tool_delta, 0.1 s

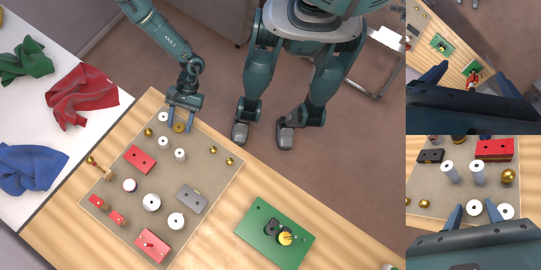R -81 979 383, -22 71 -67, -95 0 32, 51. L 486 452 122, 0 100 0, 99 0 -10, 110. Base. Camera 1767, 0 94 34, 100 0 0

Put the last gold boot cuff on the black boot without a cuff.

R500500500500500500474 L500500500 B500500500
